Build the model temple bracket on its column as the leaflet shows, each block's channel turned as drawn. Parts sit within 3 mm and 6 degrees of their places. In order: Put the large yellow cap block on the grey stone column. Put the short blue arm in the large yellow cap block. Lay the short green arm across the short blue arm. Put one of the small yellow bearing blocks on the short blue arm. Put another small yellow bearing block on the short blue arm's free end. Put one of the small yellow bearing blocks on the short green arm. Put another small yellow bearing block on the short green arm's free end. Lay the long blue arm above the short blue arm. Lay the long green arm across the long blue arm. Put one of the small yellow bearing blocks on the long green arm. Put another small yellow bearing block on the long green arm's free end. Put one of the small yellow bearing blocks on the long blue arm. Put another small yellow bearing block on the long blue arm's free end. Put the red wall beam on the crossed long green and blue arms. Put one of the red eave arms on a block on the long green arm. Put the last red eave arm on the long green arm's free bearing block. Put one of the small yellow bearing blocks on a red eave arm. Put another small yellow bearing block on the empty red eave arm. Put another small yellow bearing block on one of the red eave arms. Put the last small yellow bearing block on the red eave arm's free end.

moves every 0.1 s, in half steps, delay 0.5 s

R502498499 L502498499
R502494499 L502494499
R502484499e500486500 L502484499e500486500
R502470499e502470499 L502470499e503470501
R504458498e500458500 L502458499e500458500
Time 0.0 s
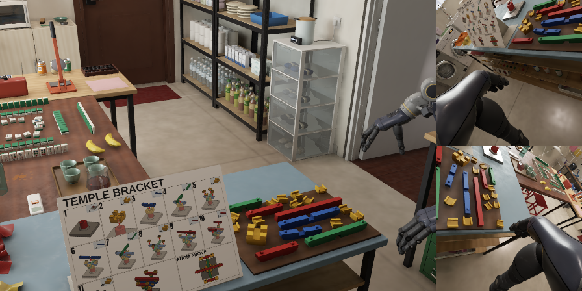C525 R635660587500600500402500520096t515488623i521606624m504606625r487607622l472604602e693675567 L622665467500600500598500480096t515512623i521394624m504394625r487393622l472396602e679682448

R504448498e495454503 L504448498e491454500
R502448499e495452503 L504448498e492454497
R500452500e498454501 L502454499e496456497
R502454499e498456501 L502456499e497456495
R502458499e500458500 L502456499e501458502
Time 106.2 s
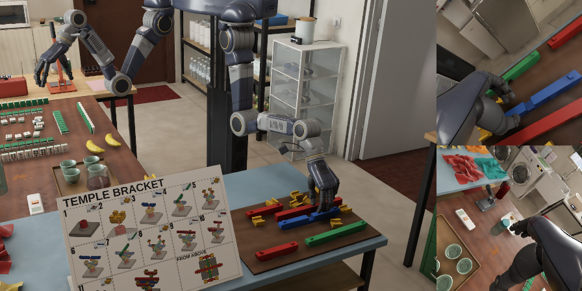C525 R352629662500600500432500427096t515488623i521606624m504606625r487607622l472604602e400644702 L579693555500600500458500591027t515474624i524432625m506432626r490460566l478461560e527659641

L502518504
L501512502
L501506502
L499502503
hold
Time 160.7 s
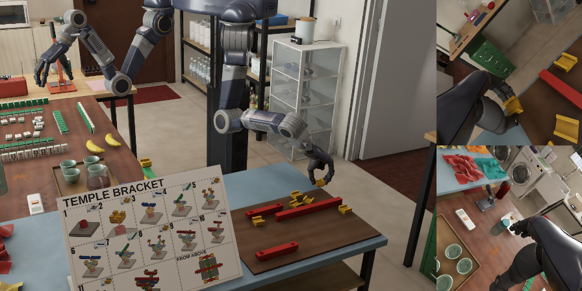C525 R352629662500600500432500427096t515488623i521606624m504606625r487607622l472604602e400644702 L585692596501600500402501481025t515473624i523433625m506433625r490459557l479460552e512662651

L405474468498524501500
L403474469501526502500
L402472467501526502500
L402474467501524502500
L402474467501524502500
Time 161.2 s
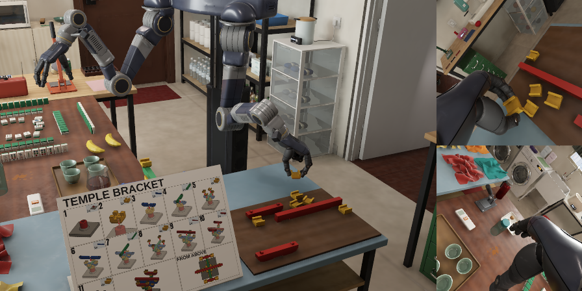C525 R352629662500600500432501427096t515488623i521606624m504606625r487607622l472604602e400644702 L561681588501600500400501503025t515473624i523433625m506433625r490458556l478458551e513662658

L405474468501524502500
L405474468500526500500
L405472468498526501500
L405472468499524503500
L405474468501524502500
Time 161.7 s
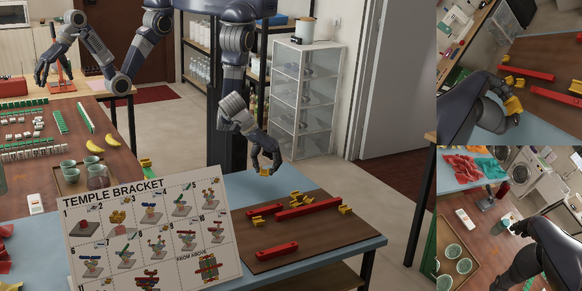C525 R352629662500600500432500427096t515488623i521606624m504606625r487607622l472604602e400644702 L533674578500600500403500526025t515473624i523433625m506433625r490458556l478458551e510662654

L403474469500526500500
L403472469500526500500
L405472468498524501500
L405474468499524503500
L405474468501524502500
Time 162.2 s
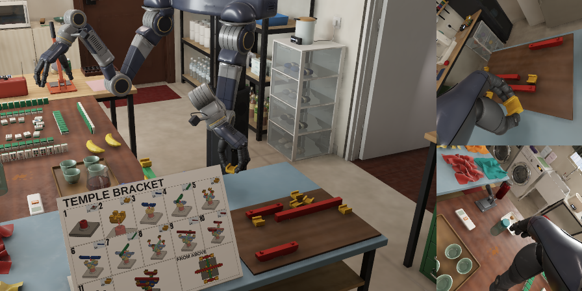C525 R352629662500600500432500427096t515488623i521606624m504606625r487607622l472604602e400644702 L507667569500600500412500548025t515473624i523433625m506433625r490458556l478458551e502659644

L405472468500524500500
L405472468498526501500
L405474468499526503500
L405474468499524503500
L405478468498524501500
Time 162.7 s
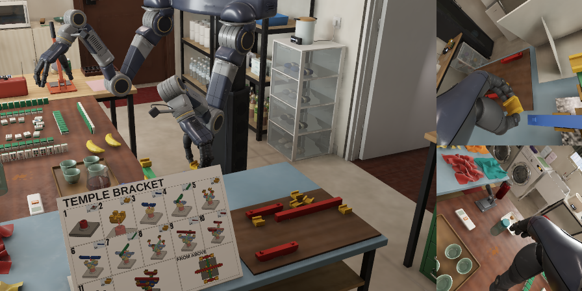C525 R352629662500600500432500427096t515488623i521606624m504606625r487607622l472604602e400644702 L480660559500600500426500567025t515473624i523433625m506433625r490458556l478458551e490653635

L403484469498526501500
L408498471499524503500
L418512473499522503500
L439530479499518503500
L461542488498510501500
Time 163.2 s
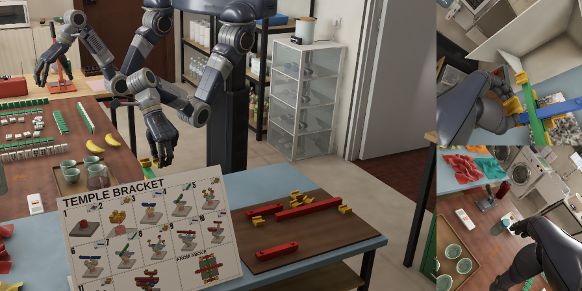C525 R352629662500600500432500427096t515488623i521606624m504606625r487607622l472604602e400644702 L453653550500600500444500583025t515473624i523433625m506433625r490458556l478458551e478643626

L482542495498504501500
L497534499
L503520501
Lt500485496r500499500
hold
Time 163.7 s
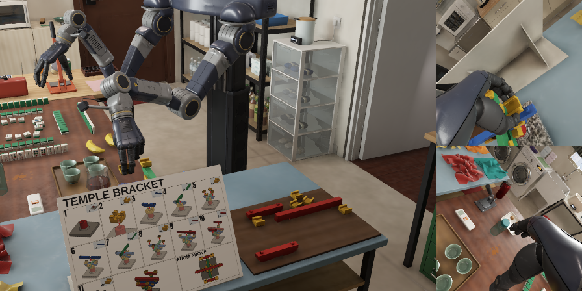C525 R352629662500600500432501427096t515488623i521606624m504606625r487607622l472604602e400644702 L433658543500600500459500591025t515473624i523433625m506433625r490458556l478458551e472635623

hold
hold
hold
L505498502
hold
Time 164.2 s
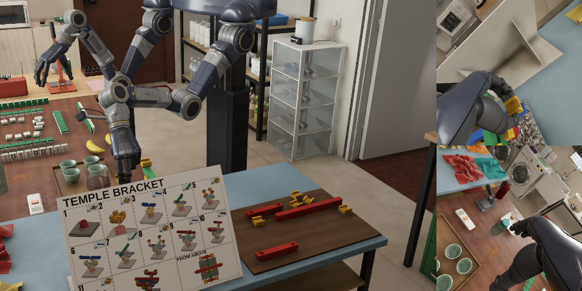C525 R352629662500600500432500427096t515488623i521606624m504606625r487607622l472604602e400644702 L432663543500600500460500592025t515473624i523433625m506433625r490457556l478458551e473636623

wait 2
L503502501502502499500
L503504501
L503504501
L504506503
L504506503
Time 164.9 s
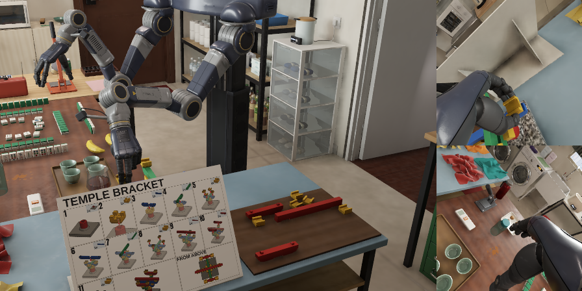C525 R352629662500600500432500427096t515488623i521606624m504606625r487607622l472604602e400644702 L432663543499600499460500592025t515473624i523433625m506433625r490457556l478458551e473637623

L501504502
L501504502
L503504501
hold
hold
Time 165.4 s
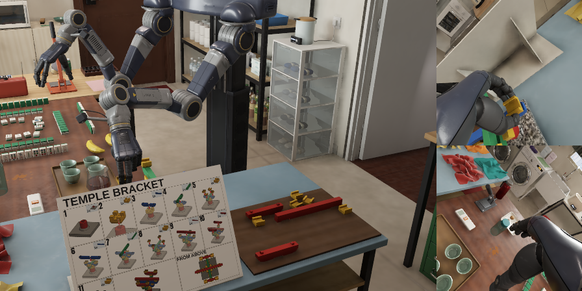C525 R352629662500600500432500427096t515488623i521606624m504606625r487607622l472604602e400644702 L433665543500600500461500592025t515473624i523433625m506433625r490457556l478458551e473637624

hold
Lt501492498i500504499m500504498
Lt500499500i500501500m500501500
Lt500501500i500498500m500499500
Lt500502500i500497500m500497500
Lt500503500i500496500m500496500
Lt500505500i500495500m500495500r500501502l500501501
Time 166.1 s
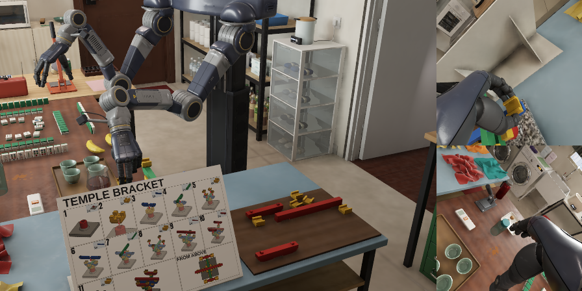C525 R352629662500600500432500427096t515488623i521606624m504606625r487607622l472604602e400644702 L432666543500600500461500592025t515473624i523433625m506433625r490457556l478458551e473637624

Li500497500m500496500r500503503l501502505
Li500498500r500501505l500501503
Lr500501504l501502505
Ll500500503
Lr500500502
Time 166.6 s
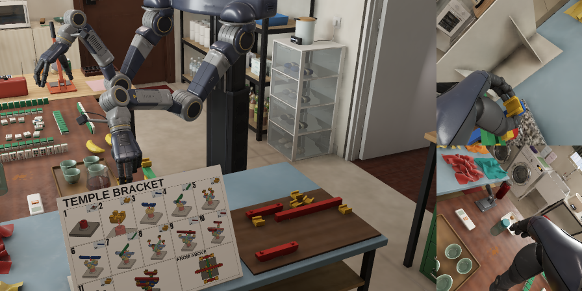C525 R352629662500600500432500427096t515488623i521606624m504606625r487607622l472604602e400644702 L432666543500600500461500592034t515478624i524428625m506428625r490457556l478458551e473637624

Lr500500502l500500502
L503488501r500500502
L503468501r500500502
L516456501500506500500r500500502l501500501
L538458504500516500500r500500502
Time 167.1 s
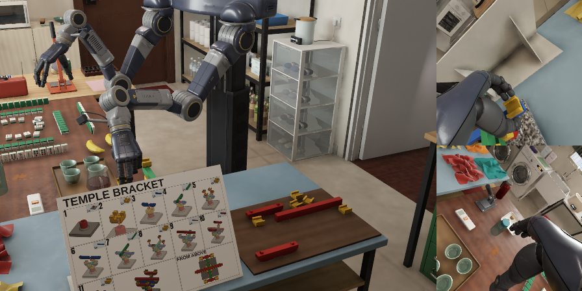C525 R352629662500600500432500427096t515488623i521606624m504606625r487607622l472604602e400644702 L432666543500600500461500592039t514480624i524426625m506426625r490459562l478460557e473637624

L558470505500526500500l501501501
L573484504500532500500
L580494504500534500500
L581500503500536500500
L580504504500538500500
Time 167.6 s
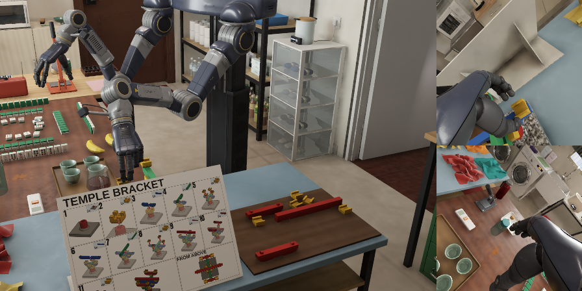C525 R352629662500600500432501427096t515488623i521606624m504606625r487607622l472604602e400644702 L436658543500600500466500594039t515480624i524426625m506426625r490459565l479460559e475638623

L580506504500536500500
L580508504500536500500
L580510504500536500500
L580510505500536500500
L582508505500538500500
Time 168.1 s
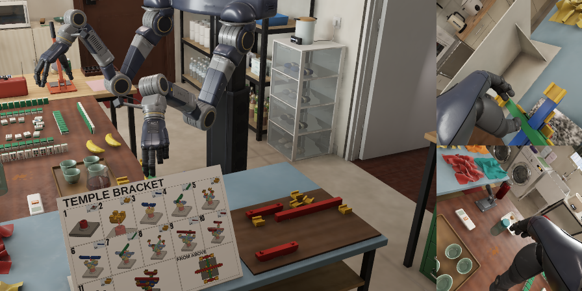C525 R352629662500600500432501427096t515488623i521606624m504606625r487607622l472604602e400644702 L457657544500600500498500600039t515480624i524426625m506426625r490459566l479461560e488649627

L580510504502538499500
L580510504502536499500
L580510504500536500500
L580510505500536500500
L580510505500536500500
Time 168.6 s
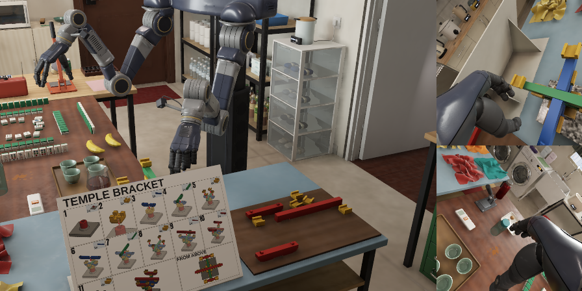C525 R352629662500600500432500427096t515488623i521606624m504606625r487607622l472604602e400644702 L478659545500600499533501595039t515480624i524426625m506426625r490459566l479461560e500654630

L580512504500538500500
L580516505500538500500
L580522505500536500500
L578534505500536500500
L578546505500536500500
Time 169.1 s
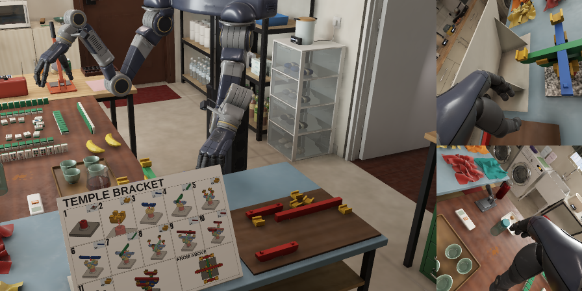C525 R352629662500600500432500427096t515488623i521606624m504606625r487607622l472604602e400644702 L500662546500600500563500578039t515480624i524426625m506426625r490459566l479461560e507654626

L573558504500534500500
L562572503500528500500
L543576506499520498500
L527570505499514498500
L512560503
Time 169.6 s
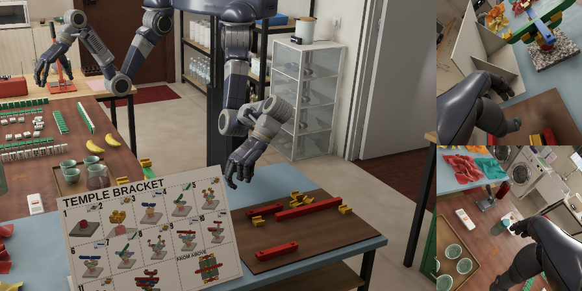C525 R352629662500600500432500427096t515488623i521606624m504606625r487607622l472604602e400644702 L522671547499600500586500551039t515480624i524426625m506426625r490459566l479461560e517651619

L505546502
L502530504499502498500
hold
hold
hold
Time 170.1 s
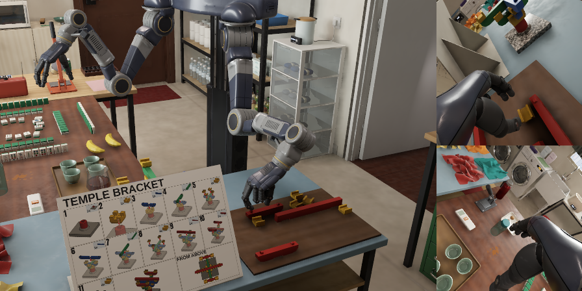C525 R352629662500600500432500427096t515488623i521606624m504606625r487607622l472604602e400644702 L533690547499600500593500536039t515480624i524426625m506426625r490459566l479461560e524650619

hold
hold
L499498503
hold
L499498503
hold
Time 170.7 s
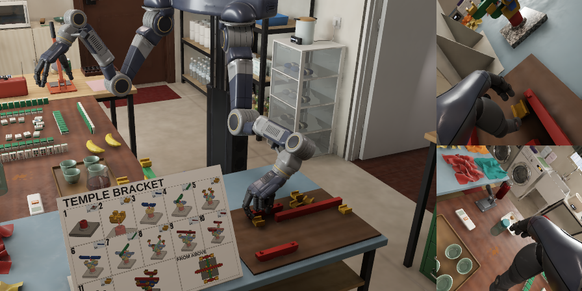C525 R352629662500600500432500427096t515488623i521606624m504606625r487607622l472604602e400644702 L533694548500600500594500535039t515480624i524426625m506426625r490459566l479461560e524651619

hold
L499508503
L499518503
L499524503499498503500
L499524503
L501520502
L501516502
L501510502
L500506504
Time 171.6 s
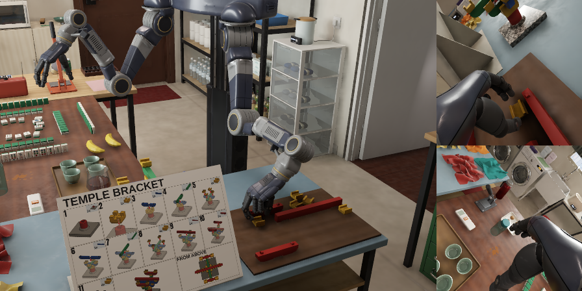C525 R352629662500600500432500427096t515488623i521606624m504606625r487607622l472604602e400644702 L532698548500600500594500535039t515480624i524426625m506426625r490459566l479461560e524651620

hold
L501500502
Lt500496500i500504500m500504500
Lt500495500i500505500m500505500
Lt500495500i500505500m500505500
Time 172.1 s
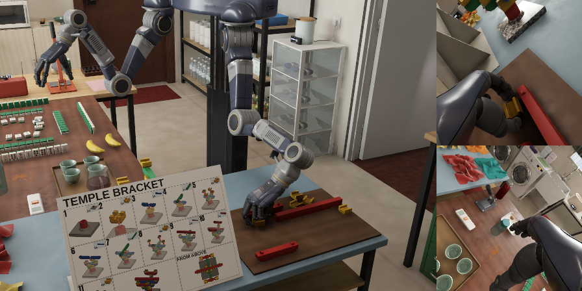C525 R352629662500600500432500427096t515488623i521606624m504606625r487607622l472604602e400644702 L532702548499600500593501536039t515480624i524426625m506426625r490459566l479461560e524651620

Lt500496500i500505500m500505500
Lt500496500i500505500m500505500
Lt500501500i500505500m500502500
Lt501494499i500502499m500502499
Lt501487497i499503499m500504498r500500497l500500498
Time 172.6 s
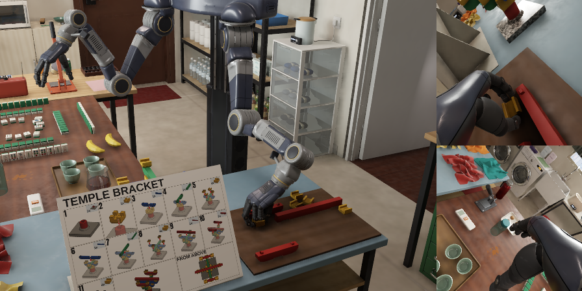C525 R352629662500600500432500427096t515488623i521606624m504606625r487607622l472604602e400644702 L532702548499600500593501536030t515476624i524431625m506431625r490459566l479461560e524651620

Lt502481495i499505498m500506497l501500497
Lt502484495i499507498r500500497
Lt501484496i499509498m500508497r500500497l501499497
Lt501485496
Lr500500497l500500498
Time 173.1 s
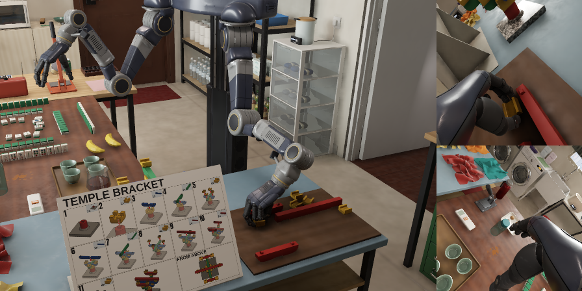C525 R352629662500600500432500427096t515488623i521606624m504606625r487607622l472604602e400644702 L532702548499600500593501536026t515475624i524434625m506433625r490459565l479461559e524651620

L499494503r500499497l500500498
L497480504
L493462503r500499497l500499498
L475452508
L456448515
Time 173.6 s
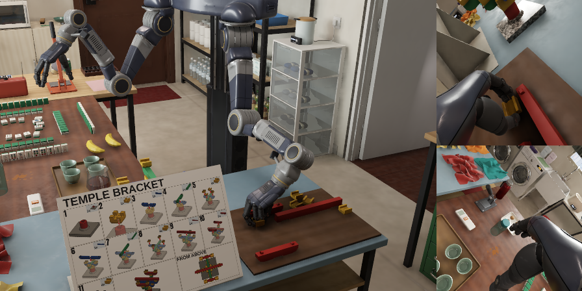C525 R352629662500600500432500427096t515488623i521606624m504606625r487607622l472604602e400644702 L532702548499600500593501536025t515473624i524434626m507433625r490460560l479460555e524651620

L439446521500498500500r499499499l500499499
L428442521
L422440522501498502500
L420440523501496502500
L420440523
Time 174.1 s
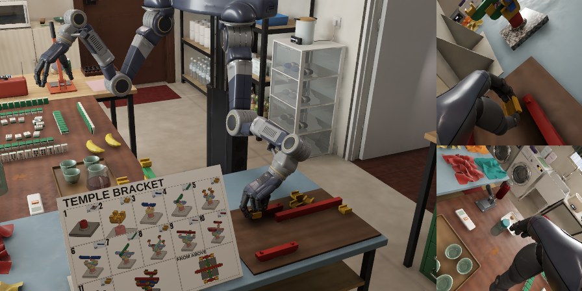C525 R352629662500600500432500427096t515488623i521606624m504606625r487607622l472604602e400644702 L527693549499600500593501536025t515473624i524434626m507433625r490459557l479460552e521653622

L420440523501498502500
L420442523501498502500
L420444523501498502500e470498503
L422450522501498502500
L426458522501496502500
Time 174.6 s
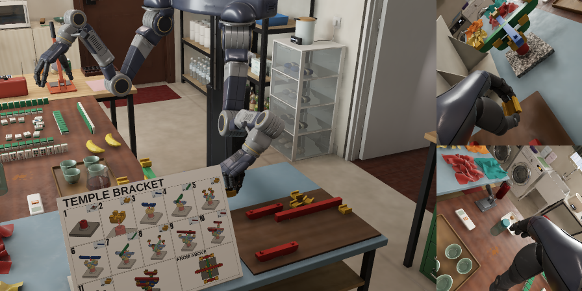C525 R352629662500600500432501427096t515488623i521606624m504606625r487607622l472604602e400644702 L506677554499600499592501538025t515473624i524434626m507433625r490458556l478459552e513656628

L436472520
L448486516
L467504509
L485518505
L497516504
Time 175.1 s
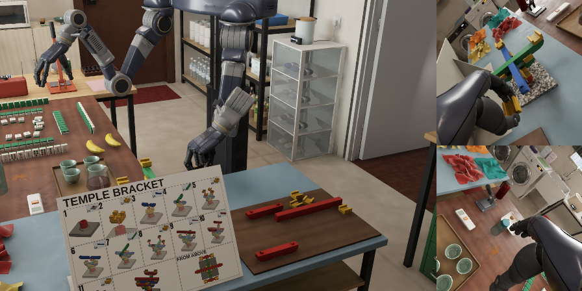C525 R352629662500600500432501427096t515488623i521606624m504606625r487607622l472604602e400644702 L484663560498600500591502541025t515473624i524434626m507433625r490458556l478459552e507655629

L502506504499500503500
hold
hold
hold
hold
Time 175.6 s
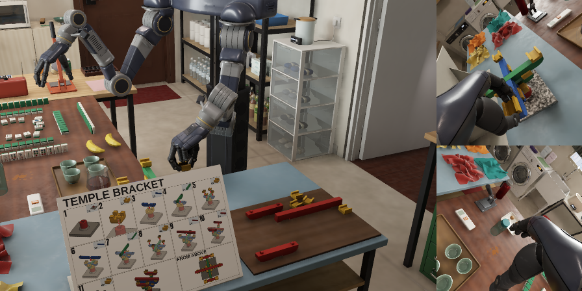C525 R352629662500600500432501427096t515488623i521606624m504606625r487607622l472604602e400644702 L475664562498600500591502541025t515473624i524434626m507433625r490458556l478459552e505656632

hold
L503498501
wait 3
L501502502499498498500
L501504502
L501504502
L501506502
L501506502
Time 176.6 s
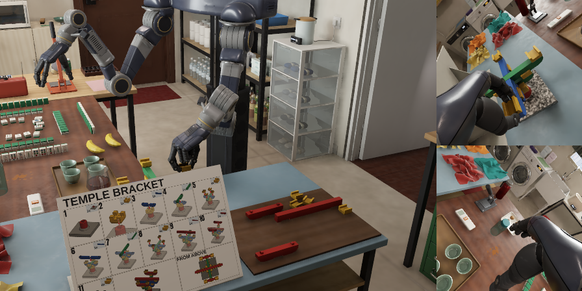C525 R352629662500600500432500427096t515488623i521606624m504606625r487607622l472604602e400644702 L476664562497600500591503541025t515473624i524434626m507433625r490458556l478459552e505656632

L499506503
L499506503
hold
L502500504
L502500504
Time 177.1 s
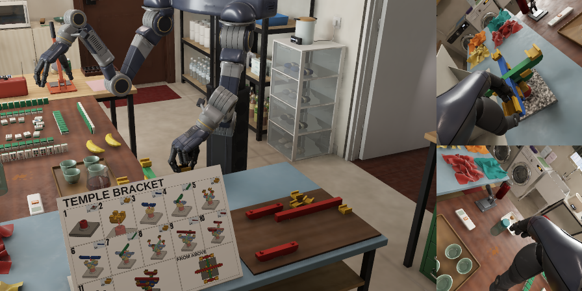C525 R352629662500600500432500427096t515488623i521606624m504606625r487607622l472604602e400644702 L476665562498600500591502542025t515473624i524434626m507433625r490458556l478459552e506657633

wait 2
Lt501488497i499507498m499506498
Lt500496499i500502499m500502499
Lt500501500i500499500m500499500
Lt500502500i500498500m500498500
Lt500503500i500497500m500497500
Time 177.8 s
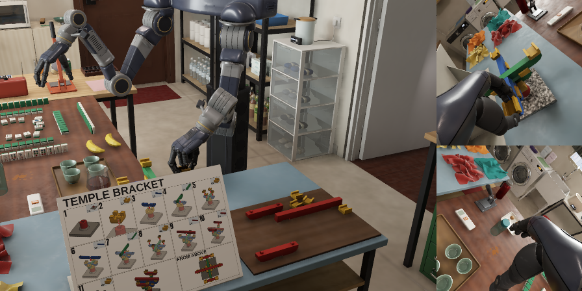C525 R352629662500600500432500427096t515488623i521606624m504606625r487607622l472604602e400644702 L476666562498600500591502542025t515473624i524434626m507433625r490458556l478459552e506657634

Lt500504500i500496500m500496500
Lt500504500i500495500m500496500r500500503l500501502
Lm500497500r500501504l501502506
Lm500498500r500502507
Ll500500503
Lr500501505l500500502
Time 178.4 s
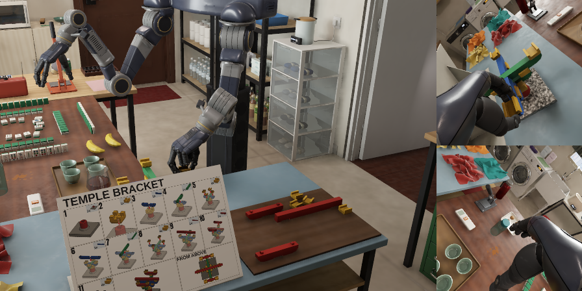C525 R352629662500600500432500427096t515488623i521606624m504606625r487607622l472604602e400644702 L476666562498600500591502542031t515477624i524431625m506430625r490458556l478459552e506657634

Lr500500502l500500502
L501494502r500500502
L501478502
L503458501
L505442502500498500500
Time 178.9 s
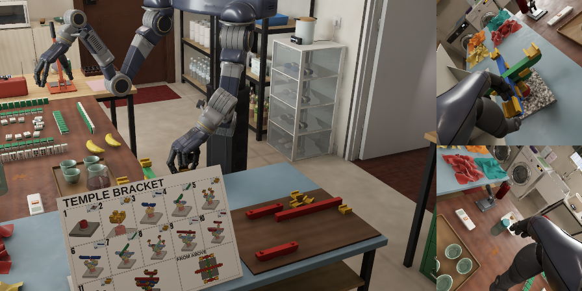C525 R352629662500600500432500427096t515488623i521606624m504606625r487607622l472604602e400644702 L476666562498600500591502542039t515480624i524426625m507426625r490460564l478460557e506657634

L512430501500494500500
L532424502502486499500
L553428503502478499500
L566456503502470499500
L575486504500466500500t500496500i500504500m500504500
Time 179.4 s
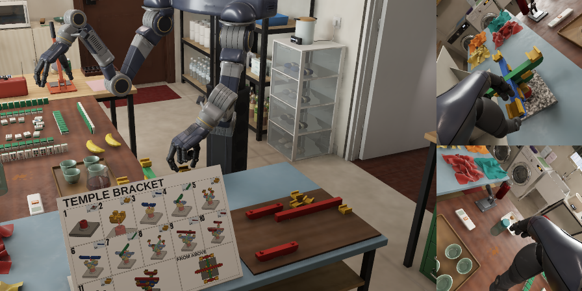C525 R352629662500600500432500427096t515488623i521606624m504606625r487607622l472604602e400644702 L476660562498600499591502542039t515480624i524426625m507426625r490460566l478461559e505655630

L580510504500466500500i500505500m500505500
L579524502502466499500t500496500i500505500m500505500
L577534503502464499500t500499500i500501500m500501500
L578540505499464498500t501494499i500503499m500502499r500500499
L578542505499466498500t501500500i500501500m500501500r501500500
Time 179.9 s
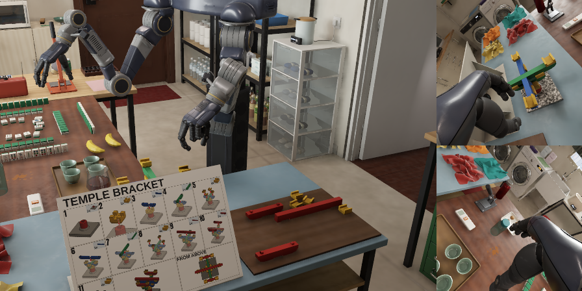C525 R352629662500600500432501427096t515488623i521606624m504606625r487607622l472604602e400644702 L488645563498600500581502559039t515480624i524426625m507426625r490460566l478461559e505652624

L578544505502464499500t501495499i500504499m500503499r500500499l501500499
L578544505502464499500t500501501i500499501m500500501r500500501l501500501
L579542502499466498500t500497500i500501500m500501500r500499500l501500500
L579542502499466498500t499502501i500498501m500499501r500500501l500500501
L578544505499464498500i500499500
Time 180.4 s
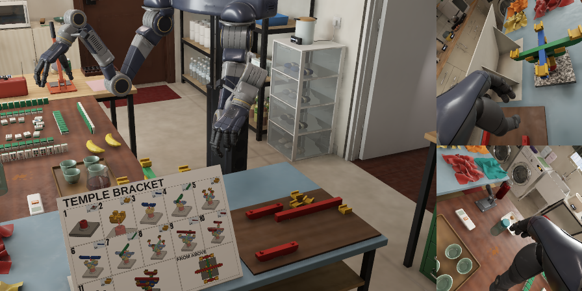C525 R352629662500600500432501427096t515488623i521606624m504606625r487607622l472604602e400644702 L509653563499600499556501583027t515474624i524432625m507432625r490460566l478461559e510657633

L578544505499464498500
L578542505499464498500
L577542503500464500500
L577544503500464500500
L577544503499466498500
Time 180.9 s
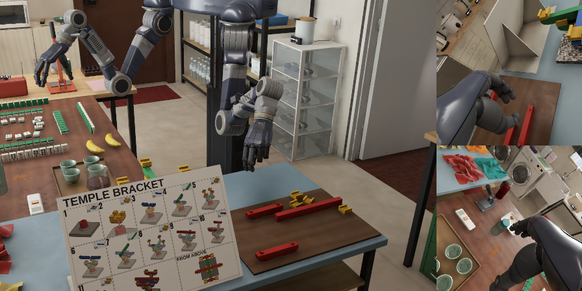C525 R352629662500600500432500427096t515488623i521606624m504606625r487607622l472604602e400644702 L531665564499600500526500597025t515473624i524433626m507433625r490460566l479461560e513660643

L578544505501466497500
L573542504499466498500
L568540503499468498500
L557536503499474498500
L548530503499478498500
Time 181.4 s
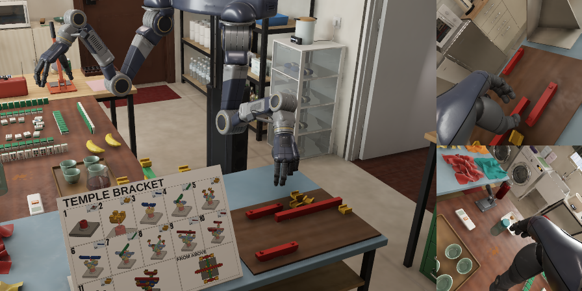C525 R352629662500600500432500427096t515488623i521606624m504606625r487607622l472604602e400644702 L552677564499600500492500600027t515474625i524432625m507432626r490460566l479461560e514661646

L537526502499484498500
L523522502499490498500
L512512503500494500500
hold
hold
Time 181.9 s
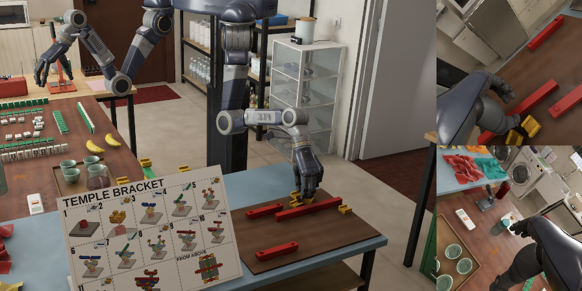C525 R352629662500600500432500427096t515488623i521606624m504606625r487607622l472604602e400644702 L572690565500600500462500593027t515474625i524432625m507432626r490460566l479461560e514661645

hold
L499508503499500498500t500499500i500501500m500501500
L500518504
L500524504
L501524502i500501500
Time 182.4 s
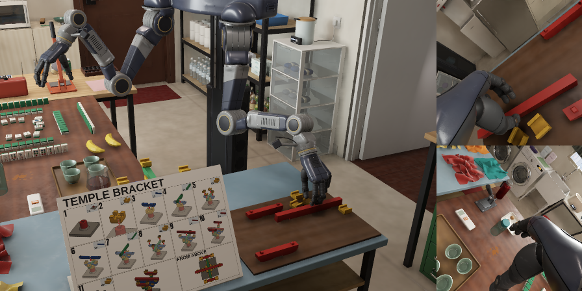C525 R352629662500600500432500427096t515488623i521606624m504606625r487607622l472604602e400644702 L575693565500600500457500590027t515474625i524432625m507432626r490460566l479461560e515661644

L501522502
L501518502
L501512502
L501506502
hold
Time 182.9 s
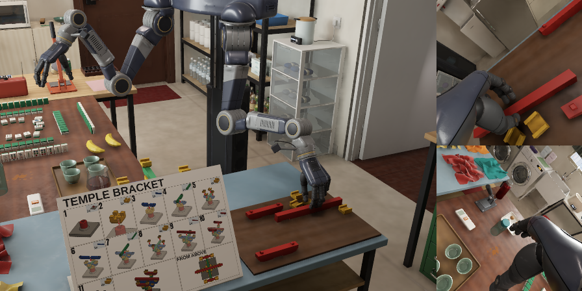C525 R352629662500600500432500427096t515488623i521606624m504606625r487607622l472604602e400644702 L575698566501600500457500590025t515473625i524433625m507433626r490460566l479461560e514661646

hold
Lt500495500i500505500m500505500
Lt500494500
Li500506500m500506500
Lt500495500i500506500m500506500
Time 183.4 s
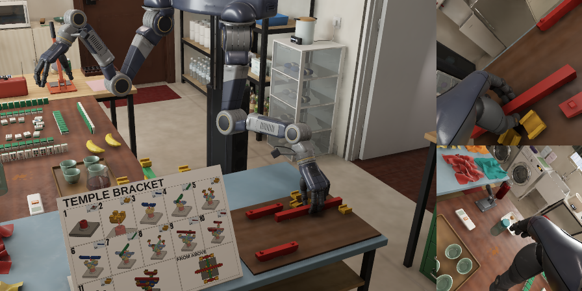C525 R352629662500600500432500427096t515488623i521606624m504606625r487607622l472604602e400644702 L575701566501600500457500590025t515473625i524434625m507433626r490460566l479461560e514661647

Lt500497499i500502499m500502499
Lt501490497i499503498m499503498r500500498l500500498
Lt501484495i499506498m499505497r500500497
Lt501483495i498507498m499507497r500500497l501500497
Li498509498m500508497r500500497
L499496503i499509497r500500497l501499498
